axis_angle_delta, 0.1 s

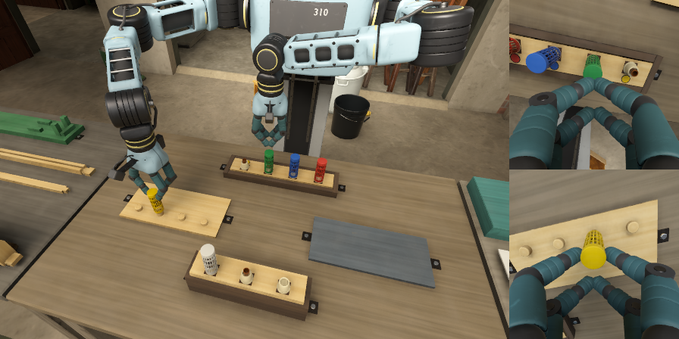R 550 -271 89, 0 0 -100, -22 -97 0, 19, tips 19 -18 131, 19 17 131, -19 5 131, -19 -7 131. L 348 -45 131, 0 0 -100, 18 -98 0, 0, tips 19 6 131, 19 -6 131, -19 -6 130, -19 7 130. Base. Camera 946 75 598, -70 -19 -69, -25 97 -1

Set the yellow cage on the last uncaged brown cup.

right position: 0.0 0.0 1.0; rotation: 0.27 0.96 0.01 0.1; gripper: 0.5; thumb: 0.0 0.8 -0.3; index: 0.0 -1.4 -0.4; middle: 0.0 -1.3 -0.7; ring: 0.0 1.3 -0.6
left position: 0.0 0.0 0.0; thumb: 0.0 -0.3 -0.2; index: 0.0 0.5 -0.3; middle: 0.0 0.3 -0.1; ring: 0.0 -0.3 -0.1
base: 0.0 0.0 0.0
